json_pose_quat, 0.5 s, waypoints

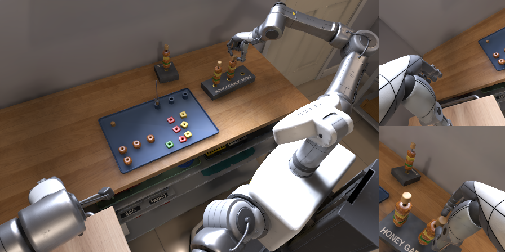R 565 -371 170, 2 14 -99, 100 -6 1, 12, tips 16 31 122, 18 70 124, 7 49 68, -12 47 60. L 359 504 324, 0 0 -100, -100 0 0, 104, tips 9 10 133, 25 -112 135, 6 -113 135, -11 -113 131. Camera 33 485 967, 39 -45 -80, -69 -72 6
{"right": {"position": [0.565, -0.371, 0.170], "rotation": [0.045, -0.725, -0.685, -0.054], "gripper": 0.012, "thumb": [0.016, 0.031, 0.122], "index": [0.018, 0.070, 0.124], "middle": [0.007, 0.049, 0.068], "ring": [-0.012, 0.047, 0.060]}, "left": {"position": [0.359, 0.504, 0.324], "rotation": [0.001, 0.707, -0.707, -0.001], "gripper": 0.104, "thumb": [0.009, 0.010, 0.133], "index": [0.025, -0.112, 0.135], "middle": [0.006, -0.113, 0.135], "ring": [-0.011, -0.113, 0.131]}}

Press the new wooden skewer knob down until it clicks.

{"right": {"position": [0.565, -0.371, 0.185], "rotation": [0.042, -0.725, -0.685, -0.051], "gripper": 0.013, "thumb": [0.016, 0.029, 0.122], "index": [0.017, 0.071, 0.124], "middle": [0.007, 0.047, 0.079], "ring": [-0.011, 0.044, 0.070]}}
